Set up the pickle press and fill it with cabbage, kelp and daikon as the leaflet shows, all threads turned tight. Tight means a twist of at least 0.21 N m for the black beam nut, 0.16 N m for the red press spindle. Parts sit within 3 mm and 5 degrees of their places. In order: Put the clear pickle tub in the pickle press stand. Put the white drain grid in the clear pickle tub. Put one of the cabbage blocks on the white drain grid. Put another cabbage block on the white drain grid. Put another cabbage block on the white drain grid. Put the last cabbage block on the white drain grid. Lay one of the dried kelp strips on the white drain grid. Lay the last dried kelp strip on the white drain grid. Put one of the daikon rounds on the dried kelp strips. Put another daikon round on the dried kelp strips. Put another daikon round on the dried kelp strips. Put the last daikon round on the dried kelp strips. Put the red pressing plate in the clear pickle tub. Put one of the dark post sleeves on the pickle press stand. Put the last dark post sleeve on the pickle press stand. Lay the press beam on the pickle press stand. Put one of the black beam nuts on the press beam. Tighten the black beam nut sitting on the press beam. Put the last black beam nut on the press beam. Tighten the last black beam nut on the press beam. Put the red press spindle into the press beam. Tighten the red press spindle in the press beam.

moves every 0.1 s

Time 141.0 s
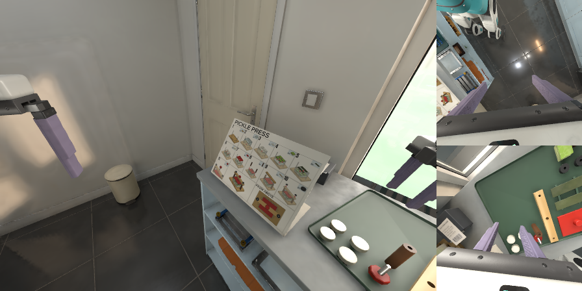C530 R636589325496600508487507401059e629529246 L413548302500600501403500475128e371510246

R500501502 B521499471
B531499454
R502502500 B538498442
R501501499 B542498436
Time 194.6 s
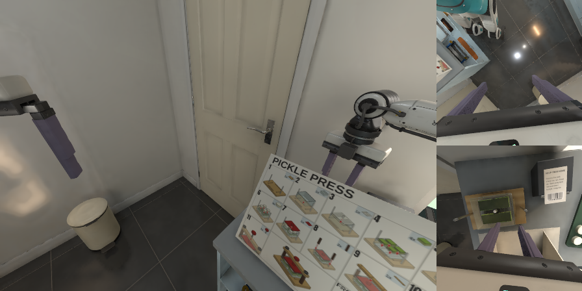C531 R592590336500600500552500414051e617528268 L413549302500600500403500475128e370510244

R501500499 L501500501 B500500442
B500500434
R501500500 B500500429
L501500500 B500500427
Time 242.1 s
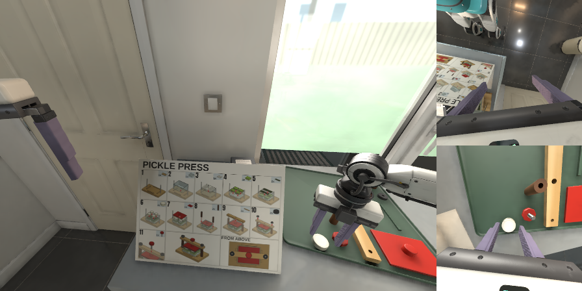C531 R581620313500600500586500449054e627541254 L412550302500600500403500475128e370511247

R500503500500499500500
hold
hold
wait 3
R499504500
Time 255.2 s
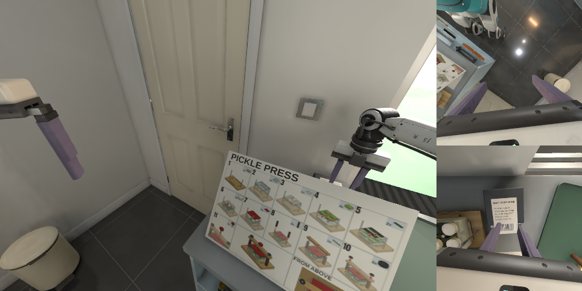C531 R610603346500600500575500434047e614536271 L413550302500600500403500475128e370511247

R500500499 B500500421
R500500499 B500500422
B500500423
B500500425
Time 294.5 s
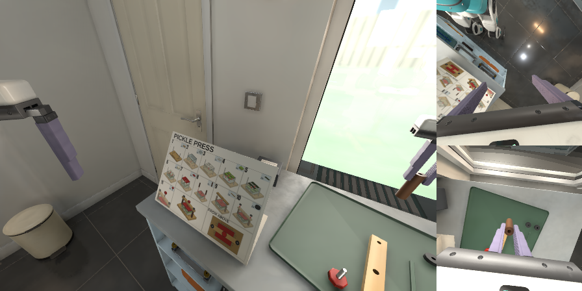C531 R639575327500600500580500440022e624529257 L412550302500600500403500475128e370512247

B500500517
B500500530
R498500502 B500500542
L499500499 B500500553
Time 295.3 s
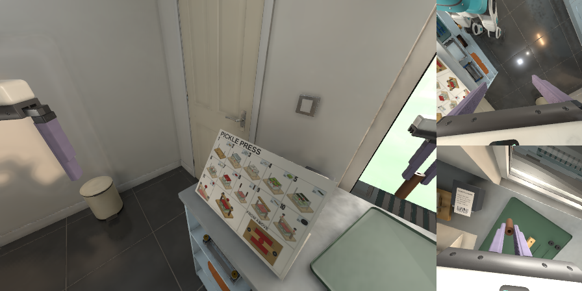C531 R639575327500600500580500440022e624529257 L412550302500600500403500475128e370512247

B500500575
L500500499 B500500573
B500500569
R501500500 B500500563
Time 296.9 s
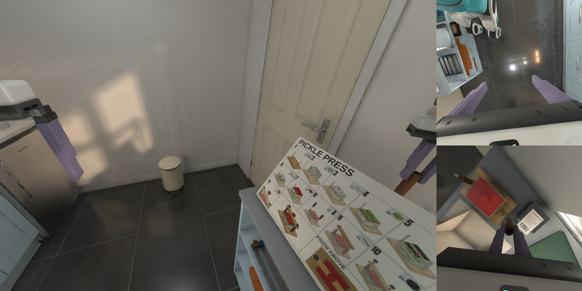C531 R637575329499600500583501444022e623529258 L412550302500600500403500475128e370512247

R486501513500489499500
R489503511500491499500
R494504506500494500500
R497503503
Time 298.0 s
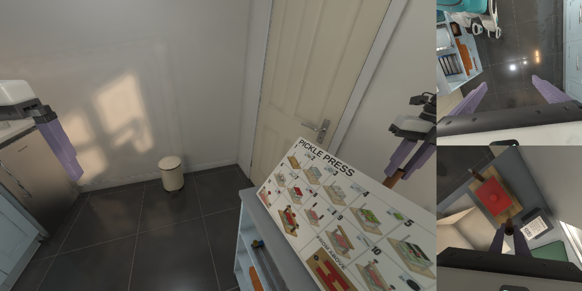C531 R633576334500600500590500456022e621529262 L412550302500600500403500475128e370512247

R499504500
R499506500
R499508500
R500509500
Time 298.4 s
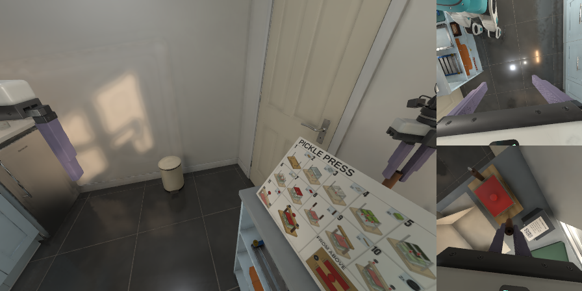C531 R632579334500600500590500457022e621530262 L412550302500600500403500475128e370512247

R500510500
R500515500
R500522500
R500527500
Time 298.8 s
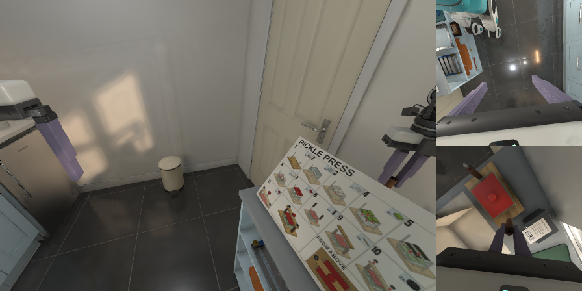C531 R632586334500600500590500457022e622533261 L412550302500600500403500475128e370512247

R500528500
R500529500
R500529500
R500529500
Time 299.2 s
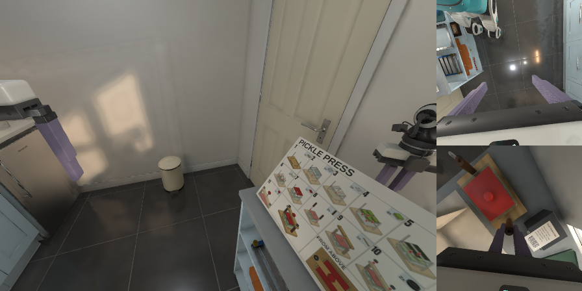C531 R632598334500600500590500457022e624538259 L412550302500600500403500475128e370512247

R500527500
R500521500
R500513500
R500506500
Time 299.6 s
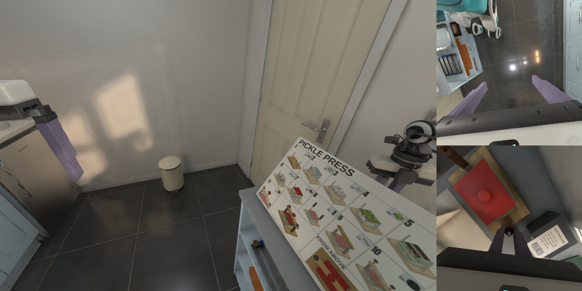C531 R632608334500600500590500457022e624541259 L412550302500600500403500475128e370512247

hold
R500500500
hold
R500500500500500500514
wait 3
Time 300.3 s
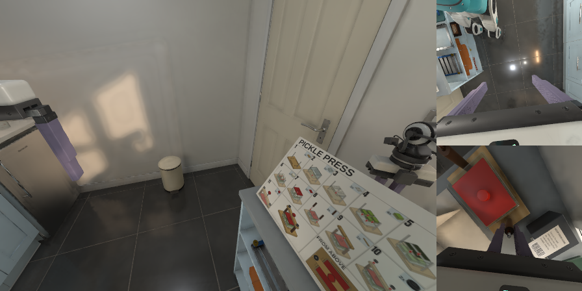C531 R632608334500600500590500457035e624541259 L412550302500600500403500475128e370512247

hold
hold
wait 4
R500494500
R500487500
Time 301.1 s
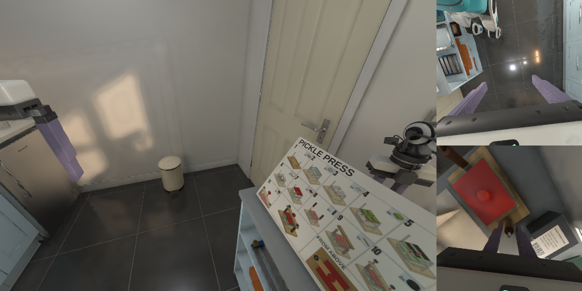C531 R632607334500600500590500457036e624541259 L412550302500600500403500475128e370512247

R500481500
R500477500
R496470499500501500500
R491467496499502500514
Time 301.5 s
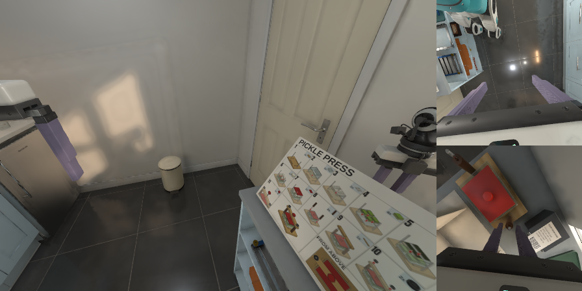C531 R632597333500600500590500456036e624538259 L412550302500600500403500475128e370512247

R485477493499503500500
R481491492
R488499495500501500500
R496500498
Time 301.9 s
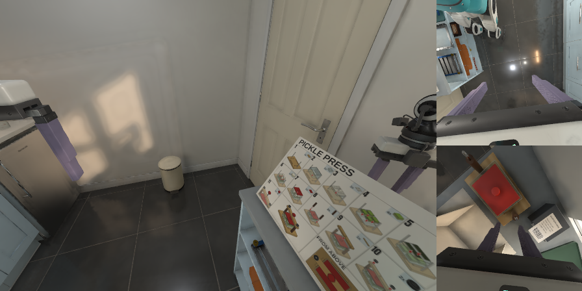C531 R625591331500600500589500453050e625536257 L412550302500600500403500475128e370512247

hold
hold
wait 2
B500500497
B500500491
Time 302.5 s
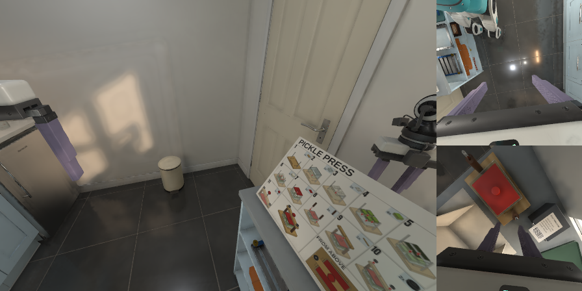C531 R625591331500600500588500453050e625536257 L412550302500600500403500475128e370512247

B500500481
B500500470
R502501500 L501500501 B500500461
B500500452
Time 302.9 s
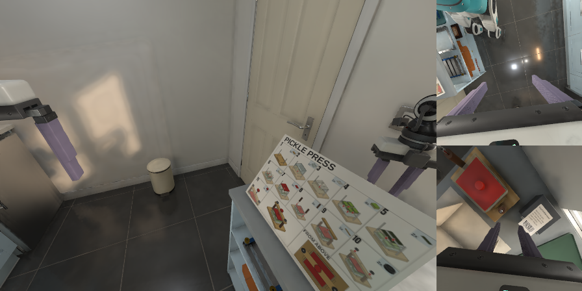C531 R626591331500600500588500453050e625536257 L412550302500600500403500475128e370512247

R501500499 L501500500 B500500444
B500500438
B500500432
R500500500 B500500427
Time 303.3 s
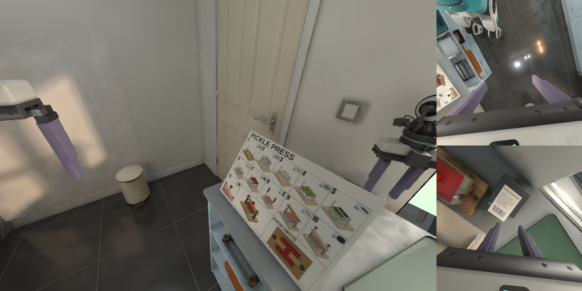C531 R626591330500600500588500453050e625536256 L413550302500600500403500475128e370511247

L501500501 B500500424
B500500422
R500500499 B500500422
B500500422
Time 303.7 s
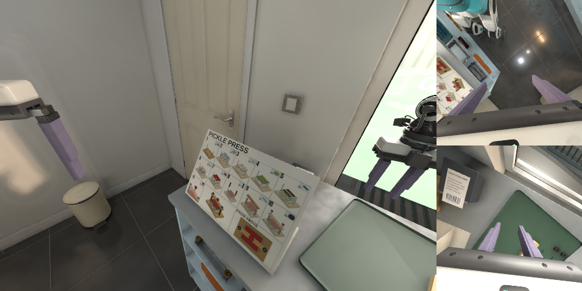C531 R626591330500600500588500453050e625536256 L413550302500600500403500475128e370511247

B500500424
B500500428
B500500433
B500500438
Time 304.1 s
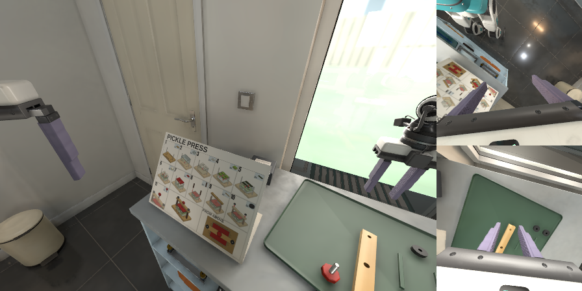C531 R626591330500600500588500453050e625536256 L413550302500600500403500475128e370511247

L499500499 B500500445
R500500501 B500500453
R499500501 B500500461
B500500471
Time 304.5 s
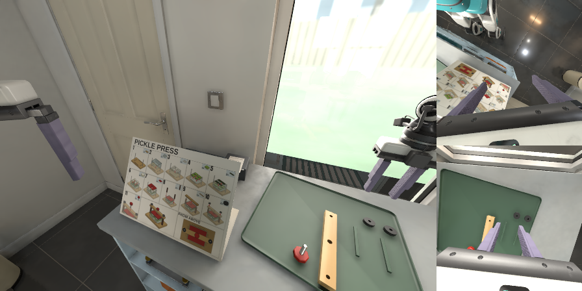C531 R626591330500600500588500453050e625536256 L413550302500600500403500475128e370511247

L499500500 B500500481
R499500501 B500500491
L499500499
hold
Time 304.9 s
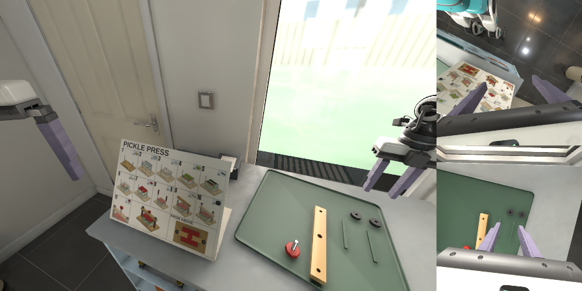C531 R625591331500600500588500453050e625536257 L412550302500600500403500475128e370512247

hold
R500500500
hold
hold
R490507496
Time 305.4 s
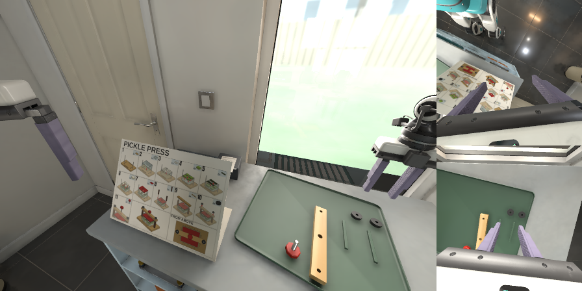C531 R625591331500600500588500453050e625536257 L412550302500600500403500475128e370512247

R479514492500501500500
R471520489
R465524487500502500500
R462527486
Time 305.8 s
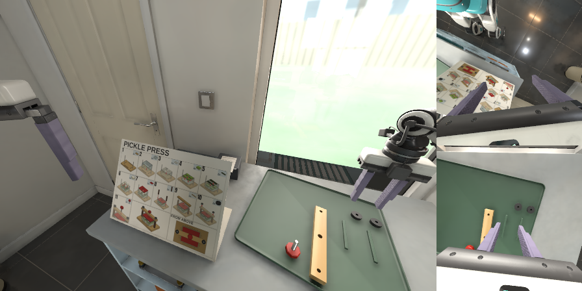C531 R613599326501600500588499452050e627539253 L412550302500600500403500475128e370512247

R462527486500502501500
R461526486
R461526486500502501500
R462526486
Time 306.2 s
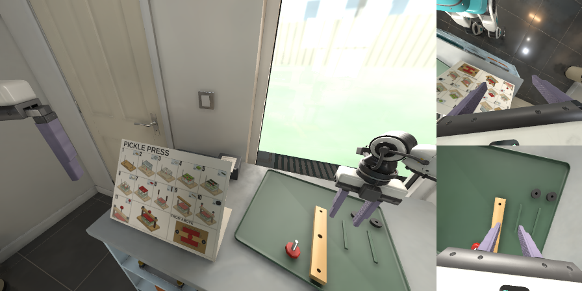C531 R596611321500600501586500449050e628543252 L412550302500600500403500475128e370512247

R464525486499501500500
R471520489499501500500
R479514493500501501500
R489507496
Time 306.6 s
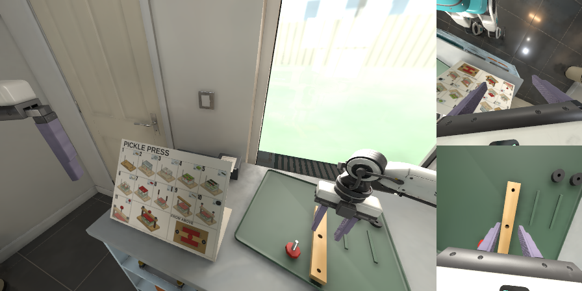C531 R583620316500600500585500448050e626546255 L412550302500600500403500475128e370512247

hold
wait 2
R500500500
hold
hold
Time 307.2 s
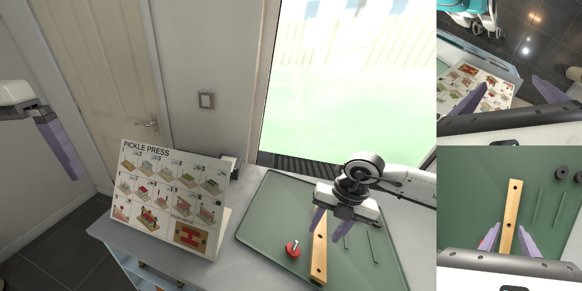C531 R582621315500600500585500448050e626547255 L412550302500600500403500475128e370512247

R500504501500501500500e499497502
R500508502
R500512502
R500515501
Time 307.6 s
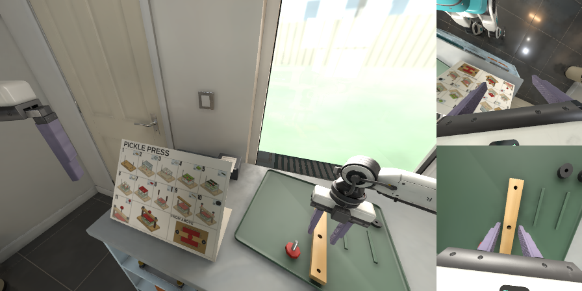C531 R582625316500600500585500447050e626547255 L412550302500600500403500475128e370512247

R500512500
R500508500
R500504500
hold
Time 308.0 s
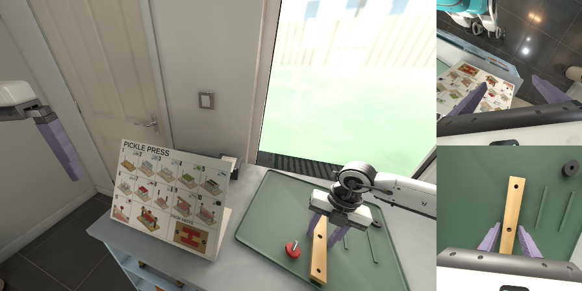C531 R582628316500600500585500447050e625548256 L412550302500600500403500475128e370512247

hold
R500500500500500500476
hold
hold
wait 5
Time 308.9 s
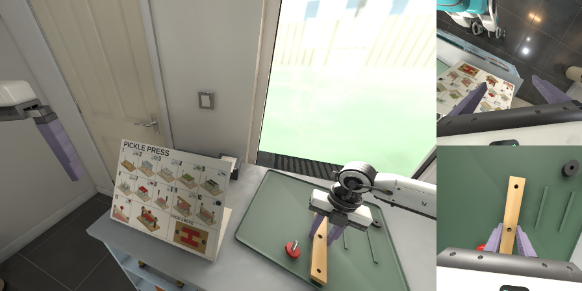C531 R582628316500600500585500447036e625548256 L412550302500600500403500475128e370512247

hold
hold
R500492500
R501482500
R510472502500494500500
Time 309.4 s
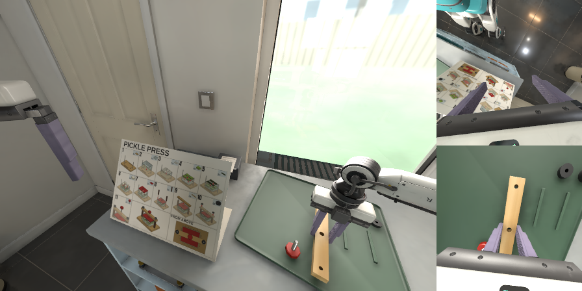C531 R583623316500600500586500448036e626547255 L412550302500600500403500475128e370512247

R520466503500488500500
R529463504500485500500
R535463505500483499500
R539464506500482499500
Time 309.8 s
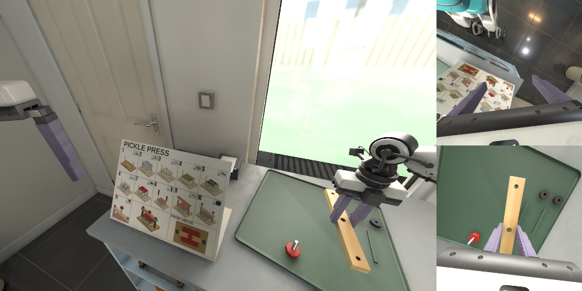C531 R596607318500600500595500470036e628542251 L412550302500600500403500475128e370512247

R540465506500482500500
R540466506500482500500
R540467505500483499500
R538468505500484499500
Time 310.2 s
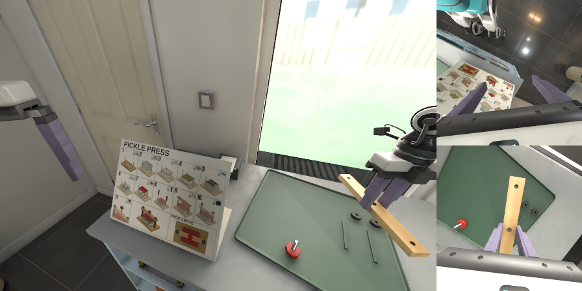C531 R614592320500600500600500496036e630539248 L412550302500600500403500475128e370512247

R534471505500485499500
R525479504500488499500
R516487503500493499500
R508493501500497499500
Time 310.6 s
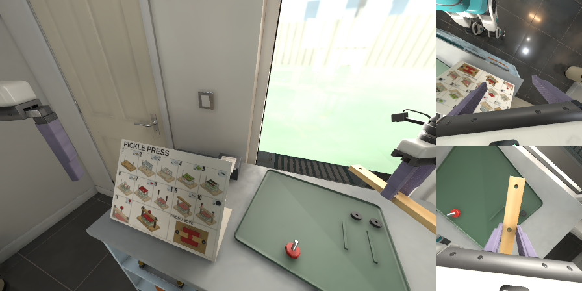C531 R624584321500600500599500511036e629536249 L412550302500600500403500475128e370512247

hold
hold
hold
B498500503
B493500513
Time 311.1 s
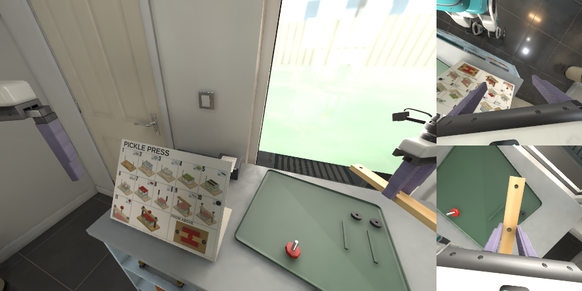C531 R624584321500600500599500512036e629536249 L412550302500600500403500475128e370512247

B486500527
R498498500 B478499540
R498498500500499500500 L498500498 B471499551
R499499500 B466498561
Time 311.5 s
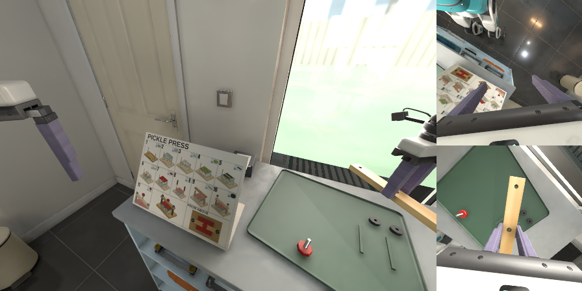C531 R624583322500600500599500512036e629536249 L412550302500600500403500475128e370512247

L499499498 B463498568
B461497572
B460497573
B461497571
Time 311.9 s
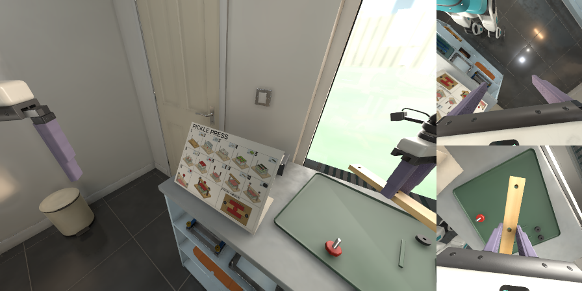C531 R624583322500600499599500512036e629536250 L412550301500600500403500475128e370512247

R500500500501500500500 B464498567
B468498560
R501500500 B473498551
L501500501 B479499539
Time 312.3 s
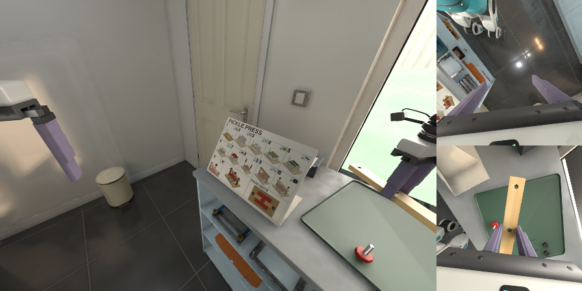C531 R624583322501600500599499512036e629536250 L412550302500600501403500475128e370512247

B485500526
R501500501 L501501502 B493500513
R501500500 L501501502 B503500505
B514500507
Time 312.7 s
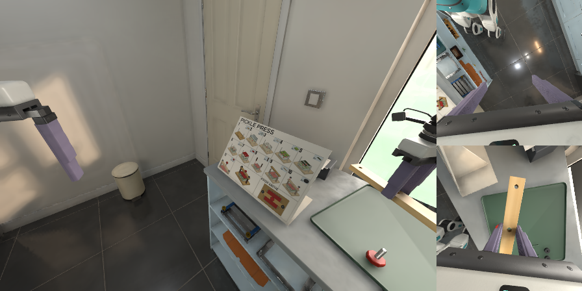C530 R624583322500600501599500512036e629536250 L412550302500600501403500475128e370512247

B525500515
B536501523
L499501501 B545502529
B553502534
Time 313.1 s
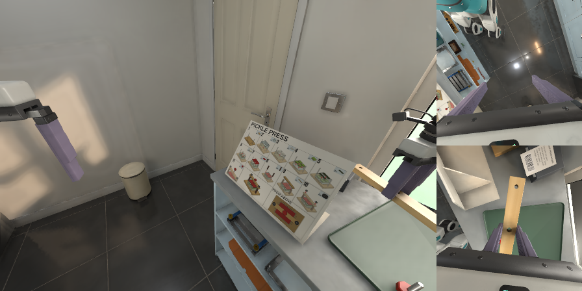C530 R624583322500600501599500512036e629536249 L412550302500600501403500475128e370512247

R499500502 B559502538
B563502541
B564502542
L499500500 B564503541
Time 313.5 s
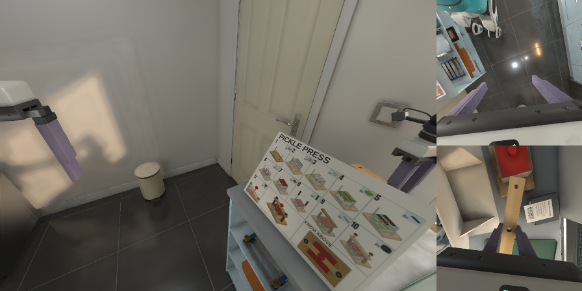C531 R624584322500600500599500512036e629536249 L412550302500600500403500475128e369512247

B561503539
B556502536
R500499499 B549501532
B540501526
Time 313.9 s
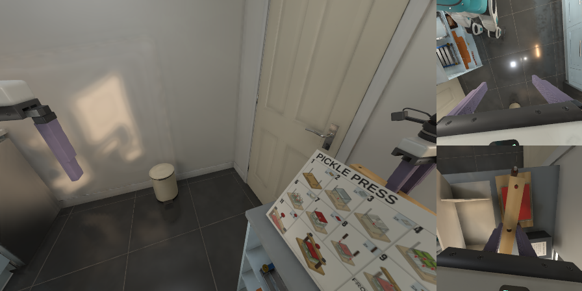C531 R624584322500600500599500512036e629536249 L412550302500600500403500475128e370512246

B530501520
R500499498 B519500513
R501499497 L501499499 B508500505
hold
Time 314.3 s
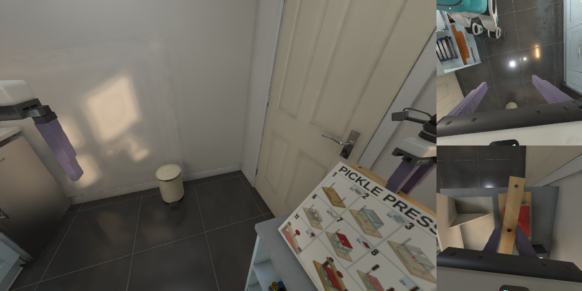C531 R624584321500600500599500512036e629536249 L412550302500600500403500475128e370512246

hold
R499499500 L499500499
hold
hold
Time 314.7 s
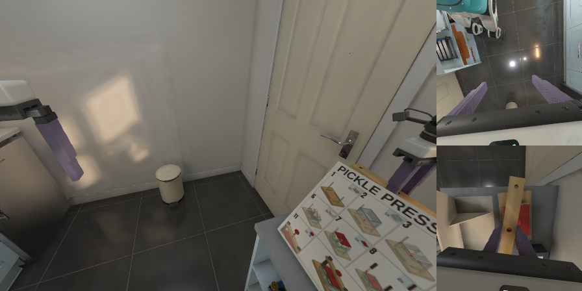C531 R624584321500600500599500512036e629536249 L412550302500600500403500475128e370512247

hold
R500500498500496500500
R501501496500492500500
R501503495500489500500
